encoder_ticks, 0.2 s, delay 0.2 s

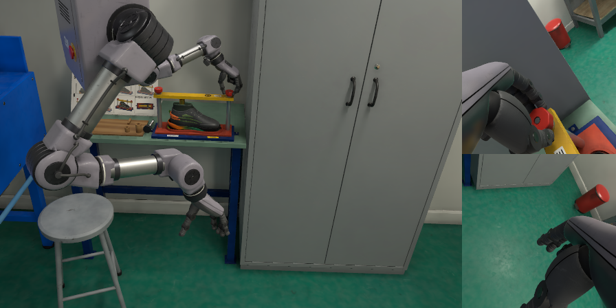R joints -50 6 130 0 -59 0, 142 -299 883, -28 -9 -96, 96 6 -29, 96, tips 15 -12 123, 26 105 124, 5 106 125, -16 106 122, -40 102 103. L joints 27 18 80 39 -78 -37, 597 345 989, -1 1 -100, -82 57 1, 27, tips 15 -26 124, 22 -66 124, 5 -69 124, -11 -40 59, -27 -38 54. Torso joints 599. Base. Camera -267 -1127 1691, 44 74 -51, 87 -50 4
1474,2118,3531,2049,1371,2049,96,15,-12,123,26,105,124,5,106,125,-16,106,122,-40,102,103,2357,2254,2953,2488,1162,1624,27,15,-26,124,22,-66,124,5,-69,124,-11,-40,59,-27,-38,54,599,0,0,2048

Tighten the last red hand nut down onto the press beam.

1476,2119,3531,2049,1369,2049,96,15,-12,123,26,105,124,5,106,125,-16,106,122,-40,102,103,2554,2260,2640,2620,976,1109,12,18,-61,109,21,-49,119,5,-52,118,-11,-41,57,-27,-39,52,599,0,0,2048
